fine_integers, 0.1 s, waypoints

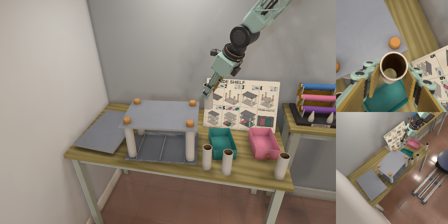R 819 -532 338, 38 -27 -88, -45 -89 7, 42. Base. Camera 755 493 876, 22 -82 -54, -97 -23 -5
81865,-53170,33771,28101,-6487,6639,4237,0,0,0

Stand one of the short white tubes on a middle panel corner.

85696,-56383,35771,27899,-7349,7043,4086,42,5,5
